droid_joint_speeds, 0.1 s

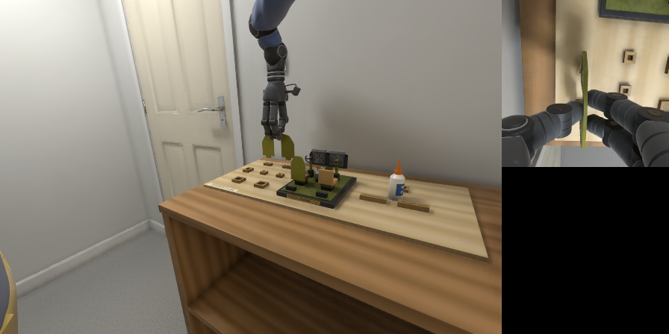R joints 111 7 -120 74 -70 29 -22, 888 27 136, -5 0 -100, -100 4 5, 0, tips 0 -12 176, 15 9 178, -15 10 178. Torso joints 622. Base. Camera 170 -375 277, 77 57 -30, 57 -82 -7

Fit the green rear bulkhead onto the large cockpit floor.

[0.20, 0.35, 0.12, 0.55, -0.09, -0.08, 0.14, 1.00, 0.000, 0.000, 0.000, 0.000, 0.000, 0.000, 0.000, 0.000, 0.000, -0.001, 0.000, 0.000, 0.00]
